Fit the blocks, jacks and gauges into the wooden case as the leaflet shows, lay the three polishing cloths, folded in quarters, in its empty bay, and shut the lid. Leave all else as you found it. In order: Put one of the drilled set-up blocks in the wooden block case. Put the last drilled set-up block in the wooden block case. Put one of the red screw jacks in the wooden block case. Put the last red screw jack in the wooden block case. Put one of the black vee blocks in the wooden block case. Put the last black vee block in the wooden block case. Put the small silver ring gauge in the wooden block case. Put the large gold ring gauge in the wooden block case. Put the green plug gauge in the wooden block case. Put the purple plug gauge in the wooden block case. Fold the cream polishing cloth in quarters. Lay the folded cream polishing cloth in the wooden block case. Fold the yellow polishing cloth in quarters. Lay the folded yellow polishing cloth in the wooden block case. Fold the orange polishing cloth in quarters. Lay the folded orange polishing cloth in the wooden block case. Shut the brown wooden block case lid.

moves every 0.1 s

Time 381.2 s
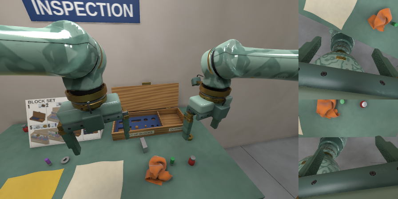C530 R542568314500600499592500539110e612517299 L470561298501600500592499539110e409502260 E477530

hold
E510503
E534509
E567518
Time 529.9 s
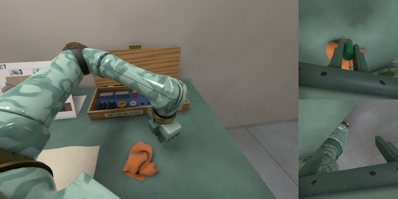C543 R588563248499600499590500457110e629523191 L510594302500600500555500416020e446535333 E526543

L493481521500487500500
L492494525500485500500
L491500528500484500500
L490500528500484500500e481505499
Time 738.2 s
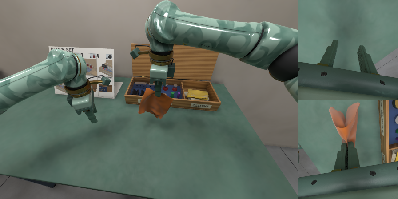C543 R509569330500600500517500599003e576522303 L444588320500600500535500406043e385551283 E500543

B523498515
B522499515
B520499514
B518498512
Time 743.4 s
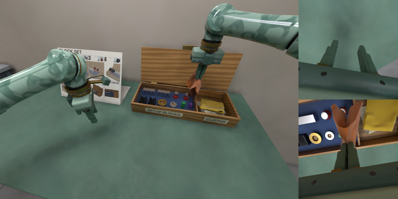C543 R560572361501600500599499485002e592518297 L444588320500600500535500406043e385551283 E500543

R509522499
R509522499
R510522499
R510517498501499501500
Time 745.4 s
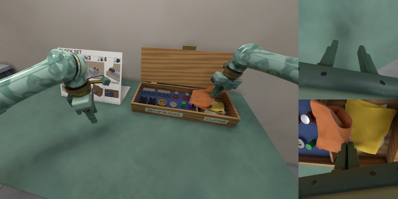C543 R585597357483598504598517497002e614536285 L444588320500600500535500406043e385551283 E500543

R513505497501498503500
R512506497501499503500
R511507497501499503500
R511507497500499503500
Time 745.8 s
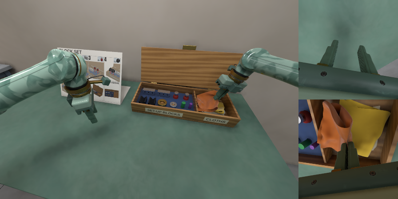C543 R591600355478598504598522499002e617539283 L444588320500600500535500406043e385551283 E500543

R512507497500499503500
R512508497
R511508498500500502500
R512508498500499502500
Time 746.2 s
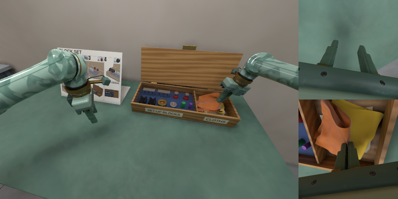C543 R596603354475597504597525500002e619541281 L444588320500600500535500406043e385551283 E500543

R512507497501499502500
R512507497501499503500
R511508497
R511508497500499502500
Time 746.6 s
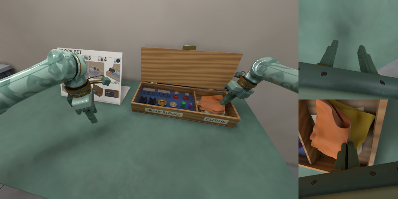C543 R601607353471596504596529502002e620544280 L444588320500600500535500406043e385551284 E500543

R511506498500499502500
R507504498500500502500
hold
hold
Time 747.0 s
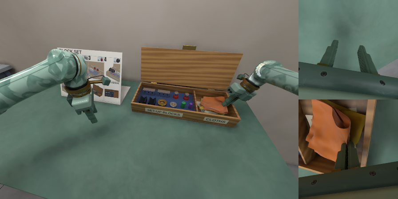C543 R604609353469595504595531502002e620545279 L444588320500600500535500406043e385551283 E500543

hold
hold
R500499500500500500510
R500499500500500500507
hold
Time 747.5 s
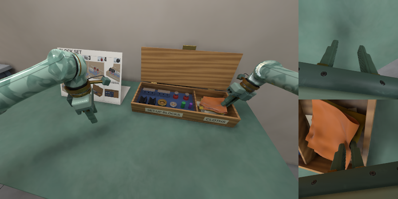C543 R604609353469595504595531502009e620545279 L444588320500600500535500406043e385551283 E500543

R500499499
R500499499500500500508
hold
hold
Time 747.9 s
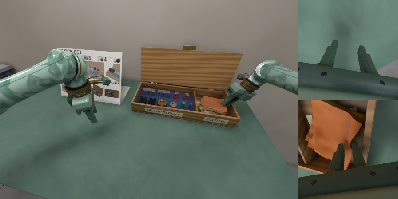C543 R604609353469595504595531502017e620545279 L444588320500600500535500406043e385551284 E500543

hold
R501497499
R503492499
R504489499
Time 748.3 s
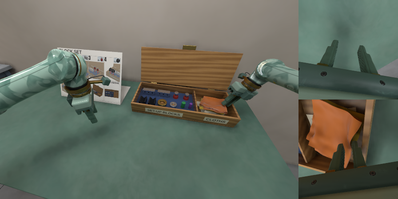C543 R605607353469595504595531502017e620544279 L444588320500600500535500406043e385551283 E500543

R504489499
R504489499500500500503
R504489499
R505488499
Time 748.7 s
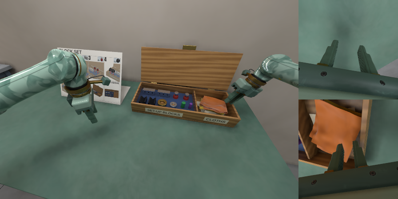C543 R606602352469595504595531502020e621543278 L444588320500600500535500406043e385551283 E500543

R505487499
R504486499500500500504
R504486498e501491499
R496484495499502497518
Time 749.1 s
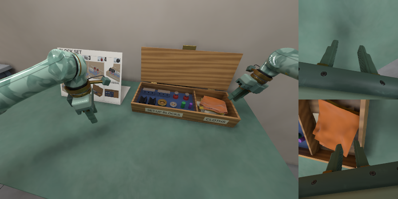C543 R608597352470595504595530501039e621540278 L444588320500600500535500406043e385551283 E500543

R480482490498506491500
R468480486497509487519
R464479484496510486500
R465480484496510487519
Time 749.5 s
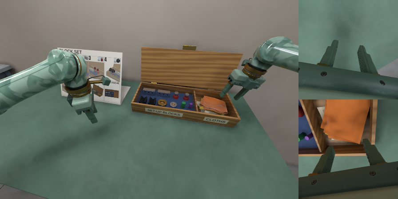C543 R595588347488599503599512488076e623533276 L444588320500600500535500406043e385551284 E500543

R465480485496509487500
R473484488497507489500
R487492494
R497498498499501499500
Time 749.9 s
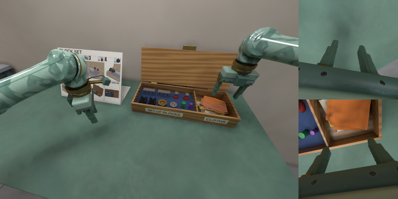C543 R586583343501600500598500480080e619527279 L444588320500600500535500406043e385551284 E500543

hold
hold
R492491512505500499503
R486483524510500498504
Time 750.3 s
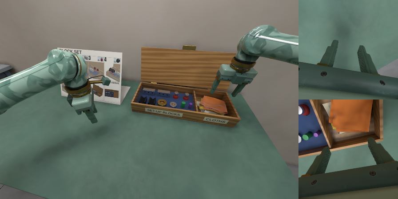C543 R585582345501600503598500479080e618526280 L444588320500600500535500406043e385551284 E500543

R484480529511500498500
R485480529511500498500
R485479529512500498500
R485479529512500498505
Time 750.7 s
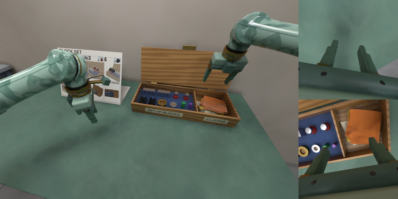C543 R578572360505598521598500479089e612523285 L444588320500600500535500406043e385551283 E500543

R484479530512500498500
R484479529512500498500
R484479529512500498500e484492509
R485479529512500498504e482491510
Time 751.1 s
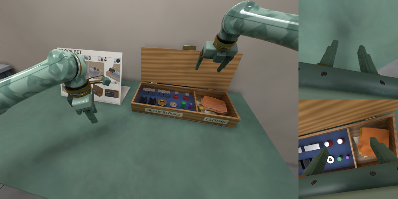C543 R571563373508593537598500479093e605520290 L444588320500600500535500406043e385551284 E500543

R485478529512500498500
R485478530513499498500
R485478529513499498500
R485479529512500498504
